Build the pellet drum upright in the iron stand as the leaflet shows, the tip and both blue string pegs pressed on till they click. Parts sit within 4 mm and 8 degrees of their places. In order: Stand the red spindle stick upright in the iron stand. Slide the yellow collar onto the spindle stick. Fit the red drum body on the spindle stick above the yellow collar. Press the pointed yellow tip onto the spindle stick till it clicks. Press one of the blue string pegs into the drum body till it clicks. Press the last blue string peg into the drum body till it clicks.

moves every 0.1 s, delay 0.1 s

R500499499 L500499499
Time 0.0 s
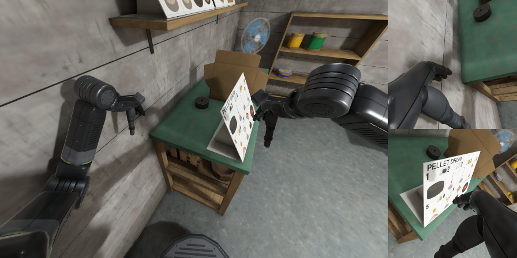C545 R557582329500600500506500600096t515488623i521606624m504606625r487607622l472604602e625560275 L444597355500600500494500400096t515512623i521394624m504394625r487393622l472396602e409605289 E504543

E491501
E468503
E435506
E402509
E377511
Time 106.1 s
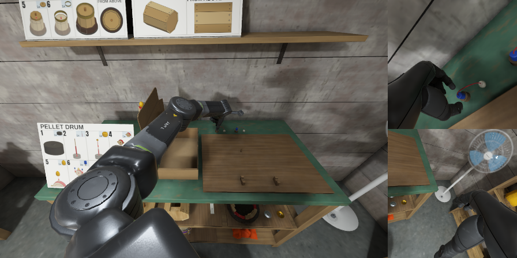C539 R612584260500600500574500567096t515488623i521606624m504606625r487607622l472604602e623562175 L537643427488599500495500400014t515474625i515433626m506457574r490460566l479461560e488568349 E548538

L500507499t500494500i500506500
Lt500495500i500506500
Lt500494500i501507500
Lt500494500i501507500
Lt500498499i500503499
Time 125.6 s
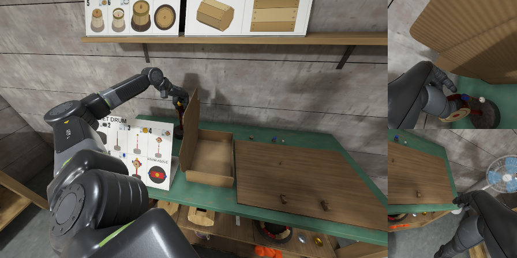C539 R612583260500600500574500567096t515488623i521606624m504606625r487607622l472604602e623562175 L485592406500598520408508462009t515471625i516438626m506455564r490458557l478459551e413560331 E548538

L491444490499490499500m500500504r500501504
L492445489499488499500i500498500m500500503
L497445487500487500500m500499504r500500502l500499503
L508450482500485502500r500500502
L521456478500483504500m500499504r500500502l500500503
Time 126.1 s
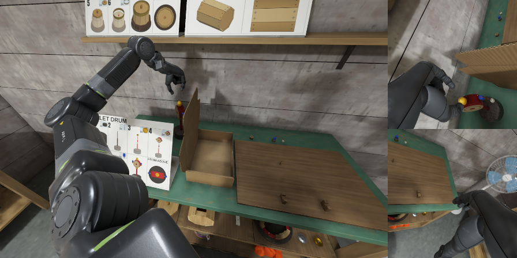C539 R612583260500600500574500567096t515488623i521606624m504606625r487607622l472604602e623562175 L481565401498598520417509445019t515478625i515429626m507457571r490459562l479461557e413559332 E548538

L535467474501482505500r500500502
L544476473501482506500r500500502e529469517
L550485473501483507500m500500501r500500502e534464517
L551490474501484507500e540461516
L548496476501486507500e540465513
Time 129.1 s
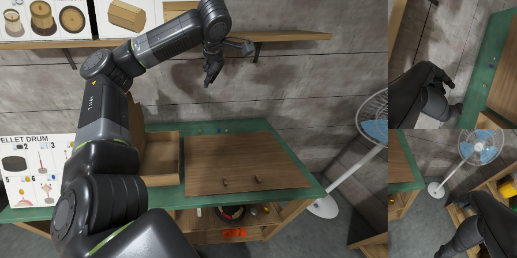C539 R612583260500600500574500567096t515488623i521606624m504606625r487607622l472604602e623562175 L516552380472595515450499413020t515478625i515429626m507456574r490460566l478461559e443532344 E548538

hold
L501509505499498499500
L506521511499495498500
L511535519498492496500
L514543524498489495500
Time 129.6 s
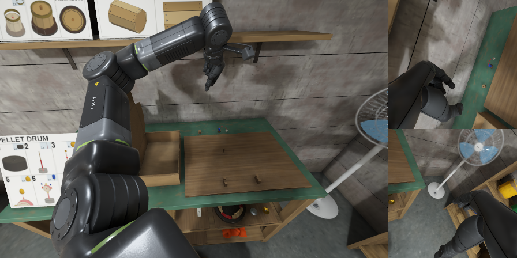C539 R612583260500600500574500567096t515488623i521606624m504606625r487607622l472604602e623562175 L518557383473595513454499411020t515478625i515429626m507456574r490460566l478461559e444533345 E548538

L514548527498488495500
L514549527498488494500e515511507
L514548527498488494500e515510506
L514547528499487494500
L514548528500487494500
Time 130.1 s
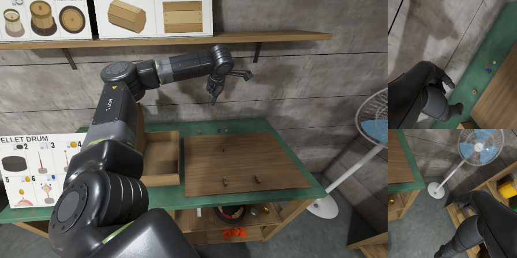C539 R612583260500600500574500567096t515488623i521606624m504606625r487607622l472604602e623562175 L525581396480598503473498404020t515478625i515429626m507456574r490460566l478461559e451539348 E548538

L514549528500487494500
L514548528500486493500
L515547528501486493500e529517505
L515547529501485494500e534517502
L515546528502485494500
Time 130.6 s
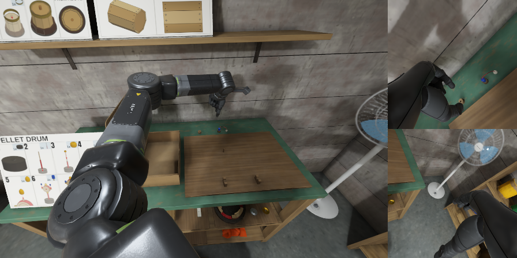C539 R612583260500600500574500567096t515488623i521606624m504606625r487607622l472604602e623562175 L532606410490599499496499400020t515478625i515429626m507456574r490460566l478461559e463547352 E548538

L514547528502485494500
L513547526502487494500
L511545521502489495500
L508542516502491496500
L505533509
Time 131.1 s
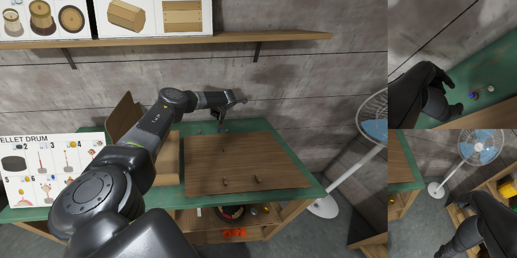C539 R612583260500600500574500567096t515488623i521606624m504606625r487607622l472604602e623562175 L539629423499600499519499402020t515478625i515429626m507456574r490460566l478461559e482560351 E548538

L502523503501498499500
L501511500
hold
hold
hold
L500506499t500494500i500506500
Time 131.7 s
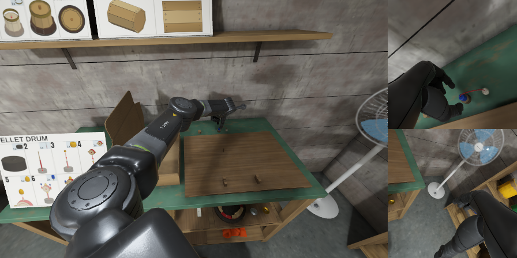C539 R612583260500600500574500567096t515488623i521606624m504606625r487607622l472604602e623562175 L540638425500600500522500402020t515478625i515429626m507456574r490460566l478461559e488568349 E548538

L501513499
L501515499i500507500
L501511500t500495500i501507500
L500506499t500495500i501507500
Li501507500
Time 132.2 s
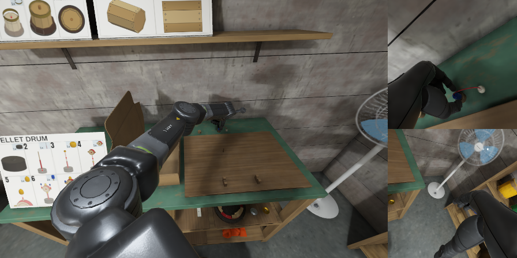C539 R612583260500600500574500567096t515488623i521606624m504606625r487607622l472604602e623562175 L540644425500600500522500402010t515471625i515437626m507456574r490460566l478461559e491571348 E548538

Lt500495500i501507500
Lt499495500i500504500
Lt500496499i501505498
Lt500492497i501509496m500500497r500500498l501500498
Lt501490496i502511495r500500497
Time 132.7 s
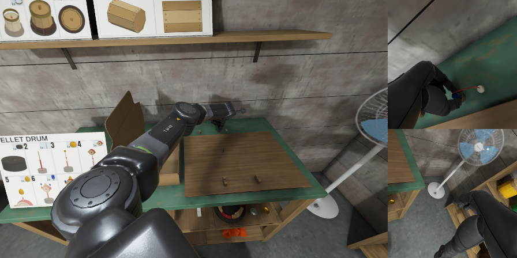C539 R612583260500600500574500567096t515488623i521606624m504606625r487607622l472604602e623562175 L541644425500600500522500402003t515468625i516442626m507456574r490460566l478461559e491572348 E548538

Lt501489496m500500497l501500497
Lt501488497i502511497m500500497r500500497
Lm500500497r500500497l501500498
Lm500500497l501500498
Li502512496m500500497r500500497l500500498
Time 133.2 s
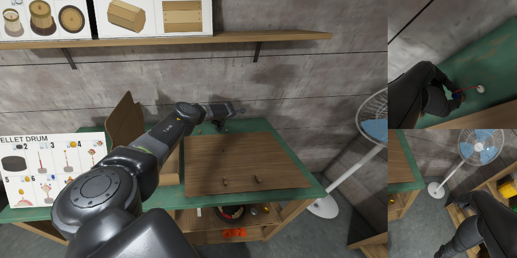C539 R612583260500600500574500567096t515488623i521606624m504606625r487607622l472604602e623562175 L540644425500600500522500402002t515467624i516443626m507456569r490460561l479461556e491572348 E548538

L500490499t502488496i502513495m500500497l500500498e500492501
L500478499m500500497r500499497l500500498
L499461497500501500500m500500497l500499498
L496450492500503501500r500499498
L494443486500507502500
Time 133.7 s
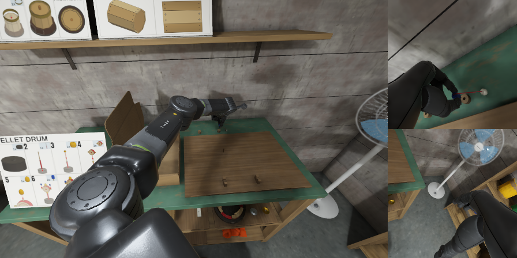C539 R612583260500600500574500567096t515488623i521606624m504606625r487607622l472604602e623562175 L540635425500600500521500402002t515467624i517443626m507456564r490459558l479460552e488567349 E548538

L492444479500510504500m500499499r500499499l500499499e466464506
L491445474500512505500
L491446472500513505500
L490446472500513505500r499499499l500499499
L489446472500514505500
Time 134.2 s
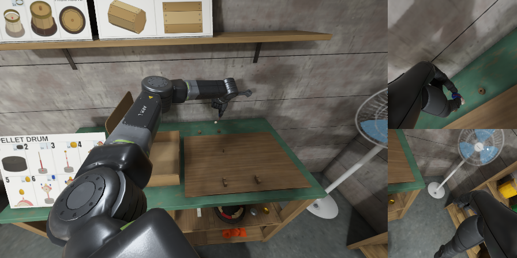C539 R612584260500600500574500567096t515488623i521606624m504606625r487607622l472604602e623562175 L537608414493600502503502400003t515467624i517443626m507455563r490458557l478459551e472551352 E548538

R500499499 L488446472500514505500e473478496
L487446472500513505500e474478494
L486446472500513504500e474481493
L485447473500513503500e474486493
L483447473501513502500e475488493
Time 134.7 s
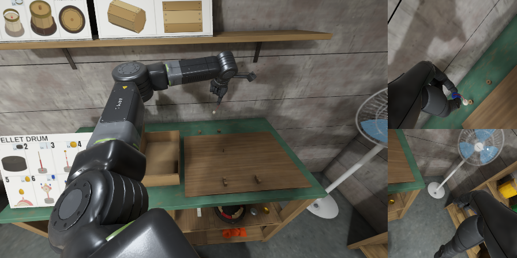C539 R612583260500600500574500567096t515488623i521606624m504606625r487607622l472604602e623562175 L530581401487599506480503402003t515467624i517443626m507455563r490457556l478458551e457540350 E548538

L482448474501513502500e476488492
L481448474501512501500
L480448474501512501500
L479447474501512500500
L478448474501512500500
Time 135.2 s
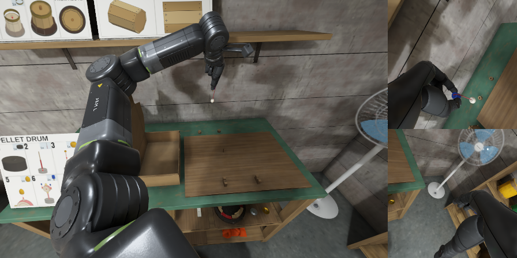C539 R612583260500600500574500567096t515488623i521606624m504606625r487607622l472604602e623562175 L521556389487599511459505409003t515467624i517443626m507455563r490457556l478458551e445535346 E548538

L479451476501511500500
L482456478501510500500e489490492
L486465483501508500500
L490475487500506500500
L494485493
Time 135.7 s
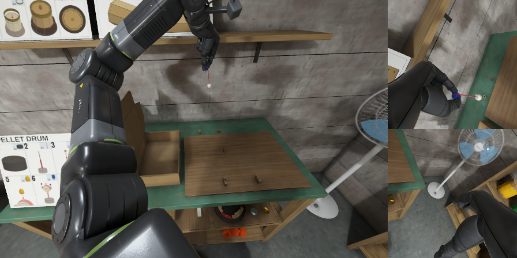C539 R612583260500600500574500567096t515488623i521606624m504606625r487607622l472604602e623562175 L512535379490598516445507417003t515467624i517443626m507455563r490457556l478458551e438531342 E548538

L498493497500501500500
Lt503487496r500499500
hold
hold
hold
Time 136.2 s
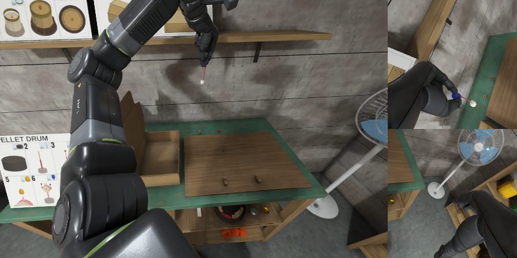C539 R612583260500600500574500567096t515488623i521606624m504606625r487607622l472604602e623562175 L511532378490598516443507418003t516467624i517443626m507455563r490457556l478458551e437530342 E548538

hold
hold
hold
B498502503
B491509514
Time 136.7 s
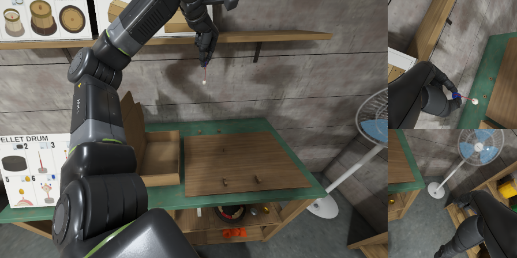C539 R612583260500600500574500567096t515488623i521606624m504606625r487607622l472604602e623562175 L511532378490598516443507418003t516467624i517443626m507455563r490457556l478458551e438530342 E548538

B479520531
B469529546
B461536557
B458539561
B458538560
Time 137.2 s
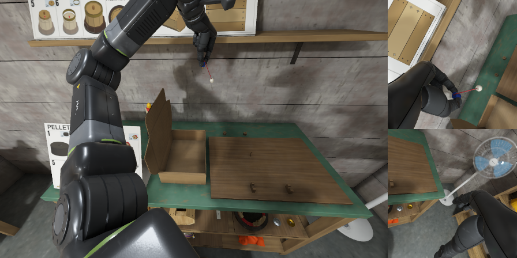C539 R611583260500600500574500567096t515488623i521606624m504606625r487607622l472604602e624562172 L510532377490598515443507418003t516467624i517443626m507455563r490457556l478458551e442531342 E548538

B463533554
B472526542
B483516526
hold
hold
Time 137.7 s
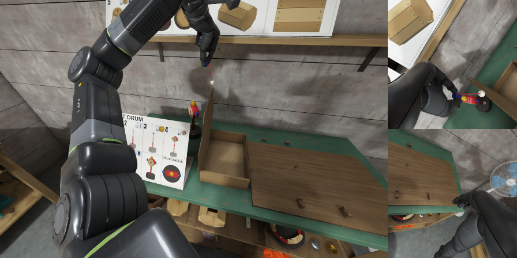C539 R613582260500600500574500567096t515488623i521606624m504606625r487607622l472604602e626562174 L512532377491598516443508418003t516467624i517443626m507455563r490457556l478458551e441530342 E548538

hold
L500500501
L494499501500500500500
L494499500
hold
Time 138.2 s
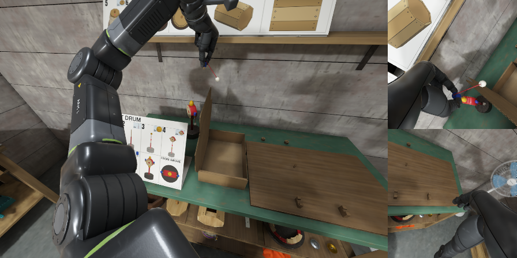C539 R612583260500600500574500567096t515488623i521606624m504606625r487607622l472604602e622562175 L511532378490598516443507418003t516467624i517443626m507455563r490457556l478458551e437530342 E548538

L501499498
hold
hold
hold
hold
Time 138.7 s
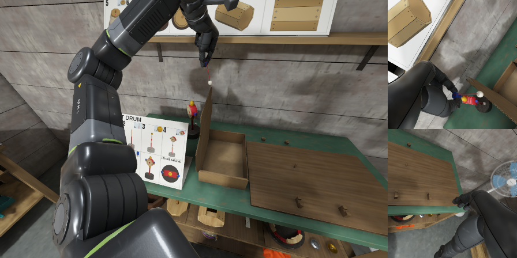C539 R612583260500600500574500567096t515488623i521606624m504606625r487607622l472604602e623562175 L511532378490598516443507418003t516467624i517443626m507455563r490457556l478458551e437530342 E548538

hold
hold
hold
hold
hold
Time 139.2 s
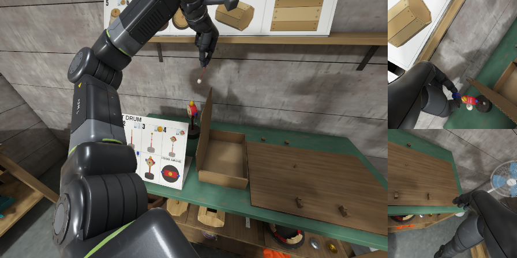C539 R612583260500600500574500567096t515488623i521606624m504606625r487607622l472604602e623562175 L511532378490598516443507418003t516467624i517443626m507455563r490457556l478458551e438530342 E548538

hold
hold
Lt501487496
hold
hold
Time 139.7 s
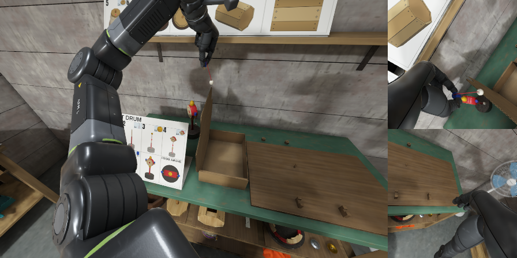C539 R612583260500600500574500567096t515488623i521606624m504606625r487607622l472604602e623562175 L511532378490598516443507418003t516467624i517443626m507455563r490457556l478458551e438530342 E548538

hold
hold
hold
hold
hold
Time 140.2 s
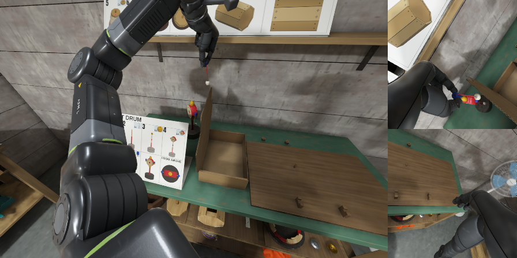C539 R612583260500600500574500567096t515488623i521606624m504606625r487607622l472604602e623562175 L511532378490598516443507418003t516467624i517443626m507455563r490457556l478458551e438530342 E548538

hold
hold
hold
hold
hold
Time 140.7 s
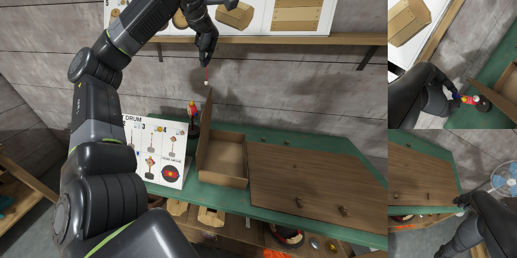C539 R612583260500600500574500567096t515488623i521606624m504606625r487607622l472604602e623562175 L511532378490598516443507418003t516467624i517443626m507455563r490457556l478458551e438530342 E548538

hold
hold
hold
B498503499
B493512495
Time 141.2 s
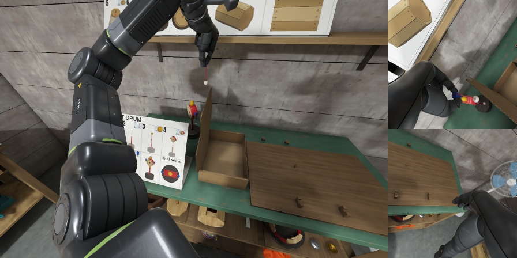C539 R612583260500600500574500567096t515488623i521606624m504606625r487607622l472604602e623562175 L511532378490598516443507418003t516467624i517443626m507455563r490457556l478458551e438530342 E548538

B486525489
B480535484
B479537484
B483530487
B491516493
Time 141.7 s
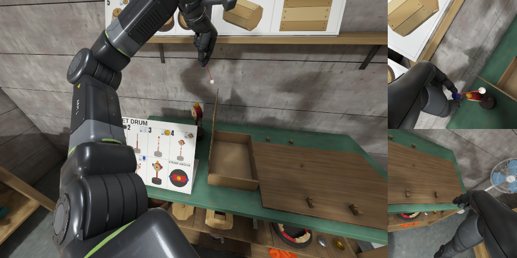C539 R612582260500600500574500567096t515488623i521606624m504606625r487607622l472604602e626562175 L510532378490598515443507418003t516467624i517443626m507455563r490457556l478458551e439531340 E548538

hold
hold
hold
hold
hold
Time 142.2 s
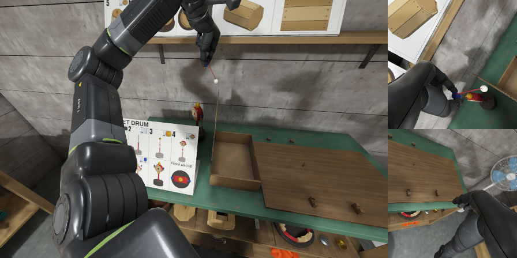C539 R612584260499600500574501567096t515488623i521606624m504606625r487607622l472604602e621562174 L512532377489598516443507418003t516467624i517443626m507455563r490457556l478458551e437530342 E548538

hold
hold
hold
hold
hold
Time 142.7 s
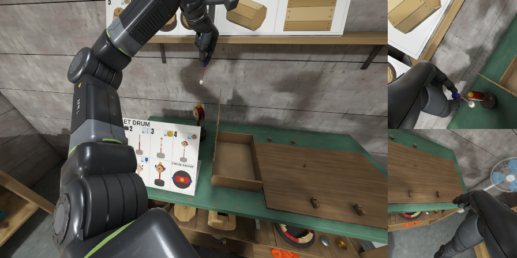C539 R612583260500600500574500567096t515488623i521606624m504606625r487607622l472604602e623562175 L511532378490598516443507418003t516467624i517443626m507455563r490457556l478458551e438530342 E548538

hold
hold
hold
hold
hold
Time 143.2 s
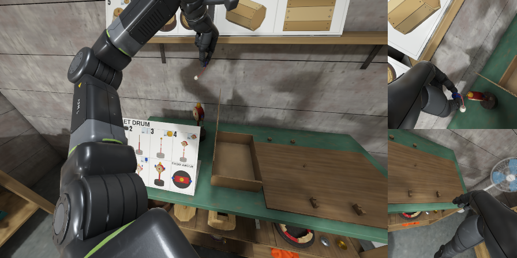C539 R612583260500600500574500567096t515488623i521606624m504606625r487607622l472604602e623562175 L511532378490598516443507418003t516467624i517443626m507455563r490457556l478458551e438530342 E548538

hold
hold
hold
hold
hold
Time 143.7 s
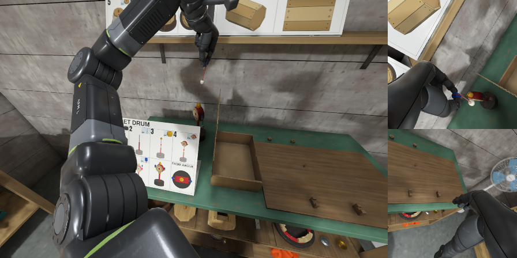C539 R612583260500600500574500567096t515488623i521606624m504606625r487607622l472604602e623562175 L511532378490598516443507418003t516467624i517443626m507455563r490457556l478458551e438530342 E548538

hold
hold
hold
hold
hold
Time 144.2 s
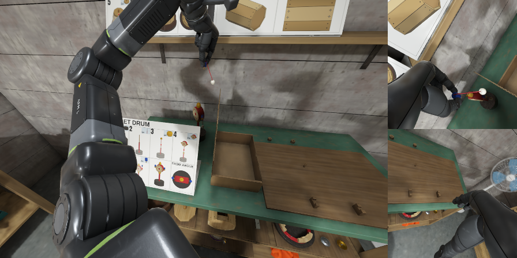C539 R612583260500600500574500567096t515488623i521606624m504606625r487607622l472604602e623562175 L511532378490598516443507418003t516467624i517443626m507455563r490457556l478458551e438530342 E548538

hold
hold
hold
hold
hold
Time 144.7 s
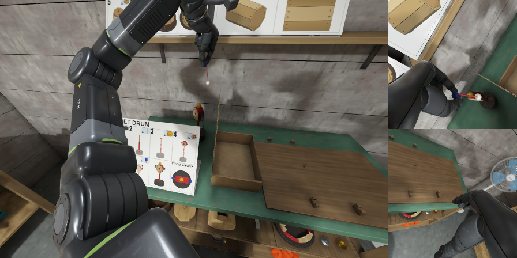C539 R612583260500600500574500567096t515488623i521606624m504606625r487607622l472604602e623562175 L511532378490598516443507418003t516467624i517443626m507455563r490457556l478458551e438530342 E548538

hold
hold
hold
hold
hold
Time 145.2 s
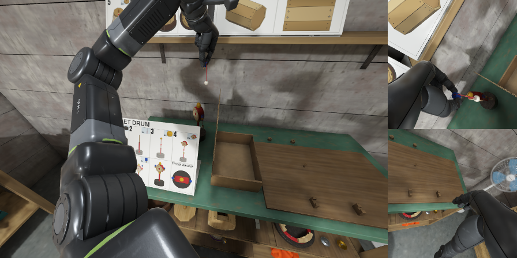C539 R612583260500600500574500567096t515488623i521606624m504606625r487607622l472604602e623562175 L511532378490598516443507418003t516467624i517443626m507455563r490457556l478458551e438530342 E548538

hold
hold
hold
hold
hold
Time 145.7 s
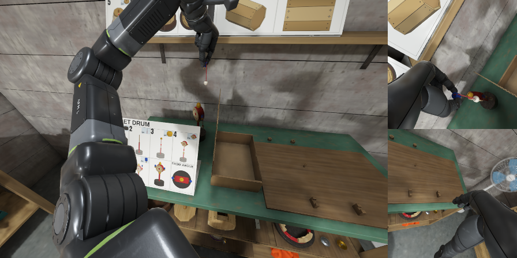C539 R612583260500600500574500567096t515488623i521606624m504606625r487607622l472604602e623562175 L511532378490598516443507418003t516467624i517443626m507455563r490457556l478458551e438530342 E548538

L497509504499503499500
L493520510497507499500
L487532517495512499500
L483540522494514498500
L481546523494514498500
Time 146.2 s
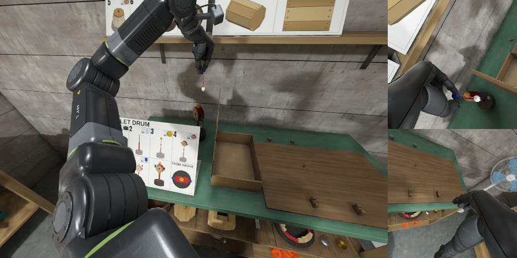C539 R612583260500600500574500567096t515488623i521606624m504606625r487607622l472604602e623562175 L508542382492599512434504425003t516467624i517443626m507455563r490457556l478458551e433536342 E548538

L480547523495513498500
L481547521496511498500
L480547520496510498500
L480547518497508499500
L480547518497507499500
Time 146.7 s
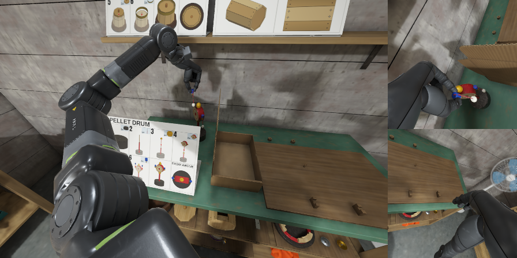C539 R612583260500600500574500567096t515488623i521606624m504606625r487607622l472604602e623562175 L498566393497600504420500440003t516467624i517443626m507455563r490457556l478458551e423550339 E548538

L480548519498505500500
L480546520499505500500
L482543525499504500500
L486537532499504499500
L500525540
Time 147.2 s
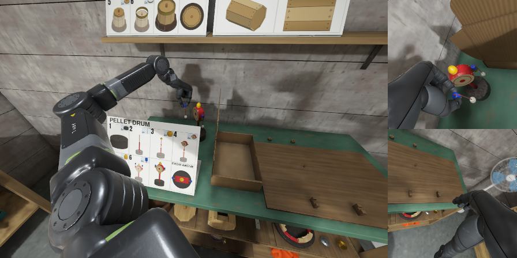C539 R612583260500600500574500567096t515488623i521606624m504606625r487607622l472604602e623562175 L489589405498600501415499447003t516467624i517443626m507455563r490457556l478458551e418556336 E548538

L513514544e538484522
L527506538e544481524
L533503528e542485520
L530503516e533494515
L521501509
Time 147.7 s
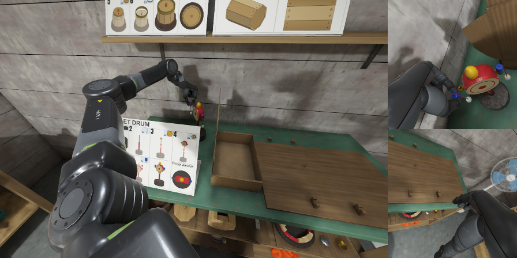C539 R612583260500600500574500567096t515488623i521606624m504606625r487607622l472604602e623562174 L496596421499600500414499448003t516467624i517443626m507455563r490457556l478458551e434550345 E548538

L511499504
hold
hold
hold
L500498498
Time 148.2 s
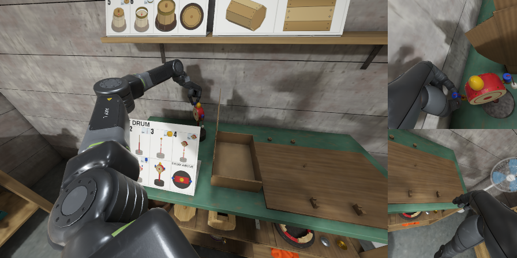C539 R612583260500600500574500567096t515488623i521606624m504606625r487607622l472604602e623562175 L501597424498600501414499448003t516467624i517443626m507455563r490457556l478458551e441550347 E548538

hold
hold
L499498498
hold
hold
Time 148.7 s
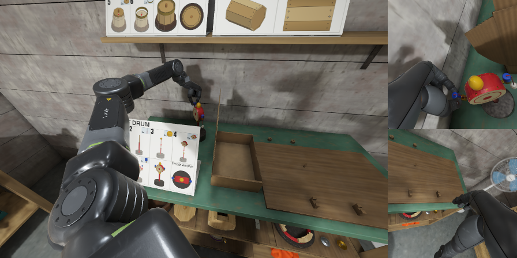C539 R612583260500600500574500567096t515488623i521606624m504606625r487607622l472604602e623562175 L501597424499600501414499448003t516467624i517443626m507455563r490457556l478458551e440550347 E548538

hold
hold
hold
hold
L501500498
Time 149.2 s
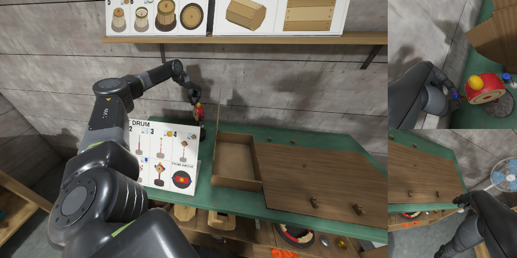C539 R612583260500600500574500567096t515488623i521606624m504606625r487607622l472604602e623562175 L501597424499600501414499448003t516467624i517443626m507455563r490457556l478458551e440550347 E548538

L503501498502500501500
L502502498
L501501498
hold
hold
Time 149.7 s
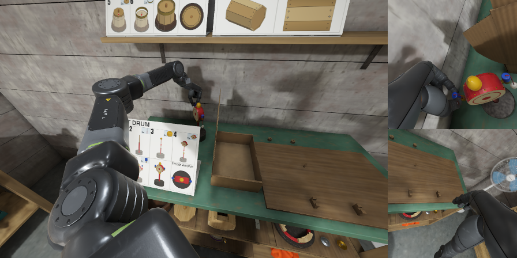C539 R612583260500600500574500567096t515488623i521606624m504606625r487607622l472604602e623562175 L502598424498600503414499448003t516467624i517443626m507455563r490457556l478458551e440550347 E548538

hold
hold
hold
hold
hold
